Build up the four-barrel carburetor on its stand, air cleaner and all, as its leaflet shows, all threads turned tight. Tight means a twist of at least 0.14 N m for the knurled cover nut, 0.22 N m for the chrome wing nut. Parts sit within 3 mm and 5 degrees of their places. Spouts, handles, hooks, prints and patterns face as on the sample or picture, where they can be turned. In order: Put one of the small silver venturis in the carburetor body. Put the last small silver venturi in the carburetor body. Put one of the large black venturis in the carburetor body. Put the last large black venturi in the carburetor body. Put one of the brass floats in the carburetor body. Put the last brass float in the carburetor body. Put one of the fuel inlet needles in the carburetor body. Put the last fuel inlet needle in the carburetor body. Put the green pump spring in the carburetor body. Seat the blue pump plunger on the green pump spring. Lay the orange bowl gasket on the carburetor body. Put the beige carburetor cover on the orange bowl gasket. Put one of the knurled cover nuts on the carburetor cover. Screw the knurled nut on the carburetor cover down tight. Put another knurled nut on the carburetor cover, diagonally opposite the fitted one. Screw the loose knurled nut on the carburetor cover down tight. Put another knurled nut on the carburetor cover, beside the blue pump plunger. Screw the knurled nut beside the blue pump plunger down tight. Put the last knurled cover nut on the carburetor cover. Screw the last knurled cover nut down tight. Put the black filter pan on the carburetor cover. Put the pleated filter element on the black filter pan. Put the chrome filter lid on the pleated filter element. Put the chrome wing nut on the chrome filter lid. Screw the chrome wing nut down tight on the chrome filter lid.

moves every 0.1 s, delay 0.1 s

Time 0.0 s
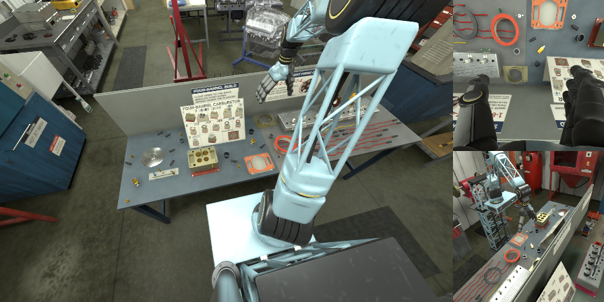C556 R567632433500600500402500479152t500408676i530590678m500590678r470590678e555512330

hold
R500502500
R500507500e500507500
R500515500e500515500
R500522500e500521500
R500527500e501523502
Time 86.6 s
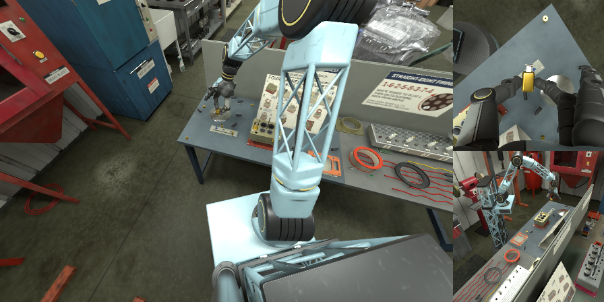C556 R492646421474596489455498589021t500476675i530608670m500520678r470606671e540515336

R531491491500520499500
R531491491500520499500
R531492492500519500500
R531492491500520500500
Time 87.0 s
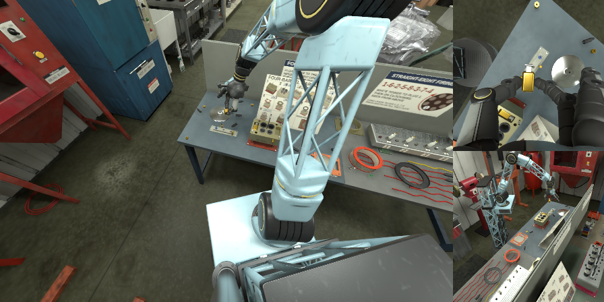C556 R504643418473596496479498598021t500476675i530608670m500520678r470606671e542511328

R531491491500520500500
R531491491500520499500
R531492491499520499500
R531492491499520500500
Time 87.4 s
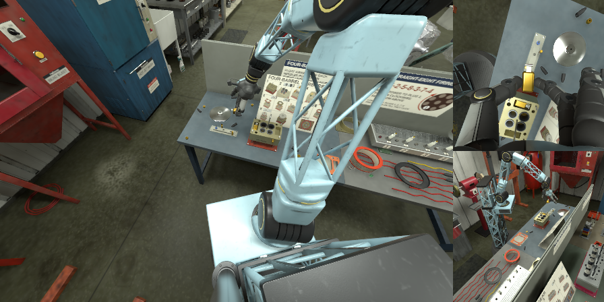C556 R516640415473596504507498600021t500476675i530608670m500520678r470606671e544506318

R531491491500520500500
R531491491500520499500
R530491492500520499500
R530492492500520500500
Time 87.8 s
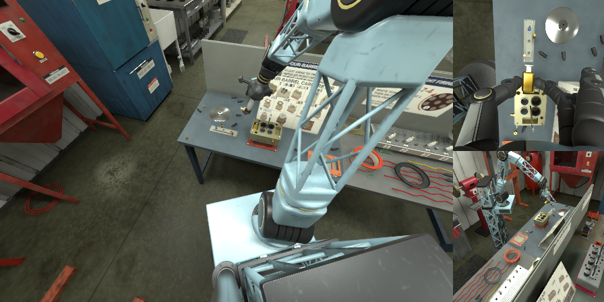C556 R529636411475596512535498594021t500476675i530608670m500520678r470606671e544503308

R531492491500520500500
R531491491500520500500
R530491491500520499500
R530492491499520499500
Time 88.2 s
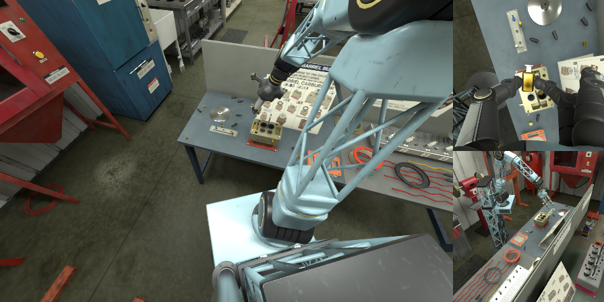C556 R543632407479596519563498577021t500476675i530608670m500520678r470606671e545501298

R530493491499520499500
R531494492500520500500
R531496491500520500500
R531499491500520499500
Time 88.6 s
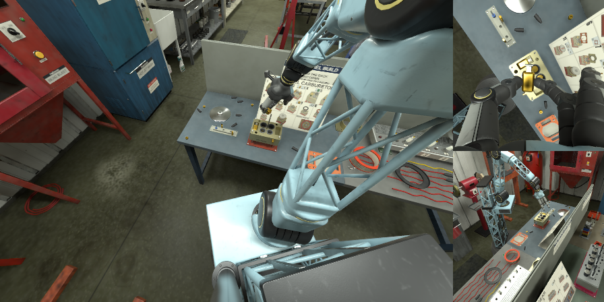C556 R554630404485596523581498559021t500476675i530608670m500520678r470606671e545500293

R531505492500520499500
R529511492500520499500
R525517493500520500500
R521522494500520500500
